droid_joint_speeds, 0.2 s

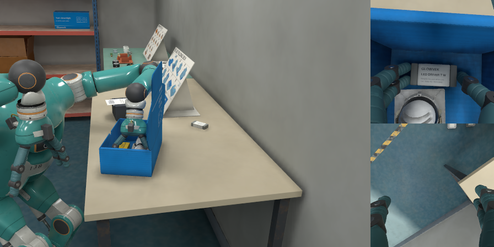R joints 140 96 -76 104 -67 110 135, 461 -340 169, 0 -2 -100, 3 100 -2, 126, tips 0 -75 145, 12 74 147, -12 74 147. L joints 126 65 -77 115 -80 66 -84, 490 32 27, 10 -36 -93, -95 -30 1, 70, tips 0 47 146, 12 -41 147, -12 -41 147. Torso joints 278. Base. Camera 1013 -863 591, -32 87 -38, 93 36 3

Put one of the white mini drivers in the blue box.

[0.00, 0.00, 0.00, 0.00, 0.00, 0.00, 0.00, 0.00, 0.000, 0.000, 0.000, 0.000, 0.000, 0.000, 0.000, 0.000, 0.000, 0.00, 0.00, 0.00, 0.00, 0.00, 0.00, 0.00, 0.40, 0.000, 0.016, 0.000, 0.000, -0.015, 0.001, 0.000, -0.016, 0.000, 0.000, 0.000, 0.000, 0.00]
